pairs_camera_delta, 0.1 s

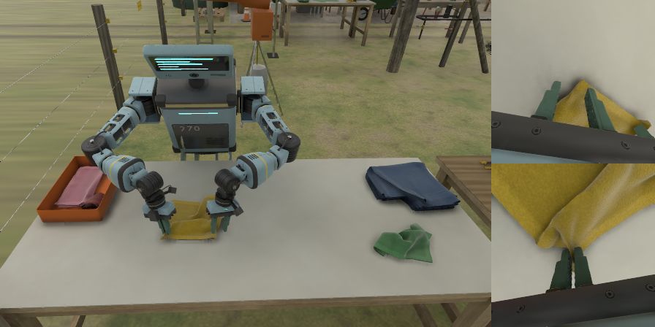R -300 255 1173, 17 89 43, 93 0 -36, 6. L -101 248 1175, -18 89 41, -88 5 -48, 38. Base. Camera 931, 1 -81 -58

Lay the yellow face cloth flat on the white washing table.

R: position x=-4 y=+4 z=-4 rotation rx=+0.4 ry=+2.6 rz=+1.4 grip=+1 | L: position x=+12 y=-5 z=-7 rotation rx=+1.3 ry=-1.4 rz=-0.6 | base forward=+0 left=+0 turn_left=+0.0
